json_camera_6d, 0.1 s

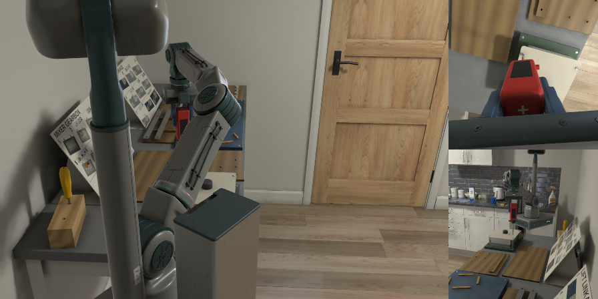R -138 -93 1477, 0 90 44, 96 -13 26, 42. Base. Camera 842, 1 -90 -44
{"arm": {"position": [-0.138, -0.093, 1.477], "rotation": [-0.295, -0.417, 0.860, 0.956, -0.129, 0.265], "gripper": 0.042}, "base": [0.000, 0.000, 0.000]}

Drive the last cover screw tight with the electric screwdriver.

{"arm": {"position": [-0.138, -0.080, 1.481], "rotation": [-0.294, -0.420, 0.859, 0.956, -0.124, 0.267], "gripper": 0.032}, "base": [0.000, 0.000, 0.000]}
